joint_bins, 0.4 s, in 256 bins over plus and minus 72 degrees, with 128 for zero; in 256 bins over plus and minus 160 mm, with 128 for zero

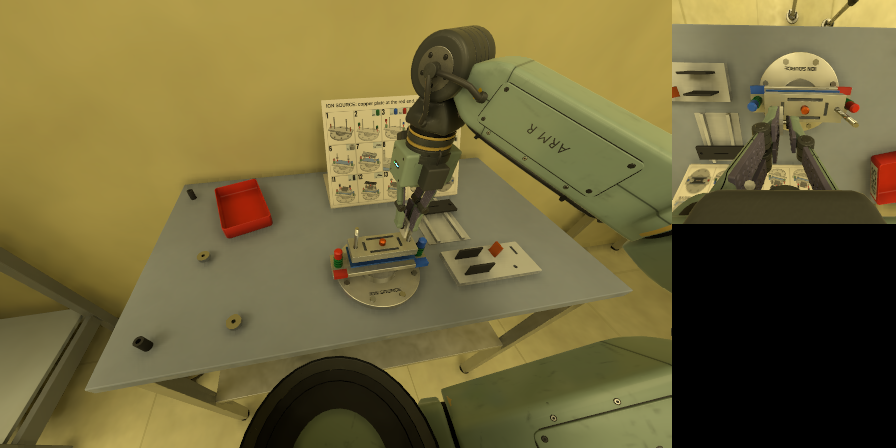R joints 85 109 -60 117 -58 106 31, 559 -121 1021, 0 0 -100, -21 98 0, 11. Torso joints 597. Base. Head 2 45. Camera 237 2 1328, 70 2 -71, 3 -100 0

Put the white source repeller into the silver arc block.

128 126 126 131 126 126 129 17 128 128 128 128 128 128
